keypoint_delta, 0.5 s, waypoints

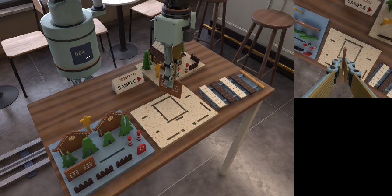R 82 538 640, -2 99 -12, 62 11 77, 5. Base. Camera 723, -1 70 71, 100 1 0

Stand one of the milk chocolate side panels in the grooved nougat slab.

R552568549492500505492499488 B500500500
